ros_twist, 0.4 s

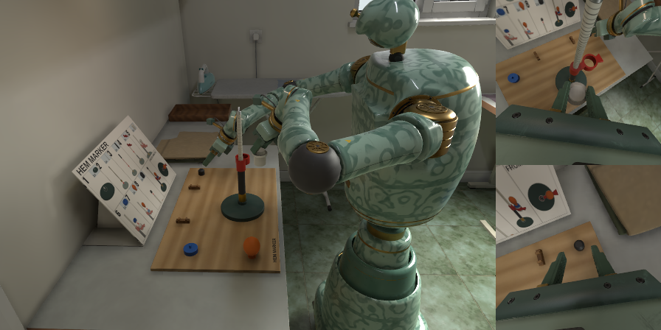R 643 -222 83, 61 -10 -79, -16 -99 0, 48. L 434 40 267, 45 -41 -79, -67 -74 0, 30. Base. Camera 411 940 713, 6 -87 -49, -100 -5 -3

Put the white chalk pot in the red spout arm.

right_twist: {linear: {x: 0.000, y: 0.000, z: 0.000}, angular: {x: 0.00, y: 0.00, z: 0.00}}
right_gripper: {position: 0.048}
left_twist: {linear: {x: 0.006, y: -0.131, z: 0.051}, angular: {x: 0.01, y: -0.01, z: 0.68}}
left_gripper: {position: 0.000}
cmd_vel: {linear: {x: 0.000, y: 0.000}, angular: {z: 0.000}}
